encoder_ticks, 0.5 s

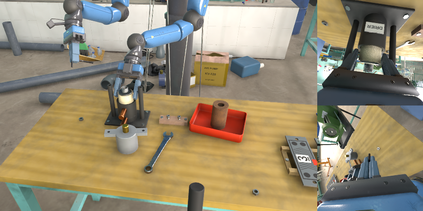R joints 3 9 105 22 -79 -160, 609 -162 225, 58 34 -74, -18 -84 -52, 5. L joints -27 9 83 -34 -56 49, 610 67 117, 73 15 -67, -21 98 0, 68. Torso joints 831. Base. Camera 1307 555 662, -73 -36 -58, -43 90 -2
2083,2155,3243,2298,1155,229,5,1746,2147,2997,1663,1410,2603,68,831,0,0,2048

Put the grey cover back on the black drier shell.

2083,2156,3243,2298,1155,229,0,1700,2087,3178,1673,1284,2571,68,831,0,0,2048
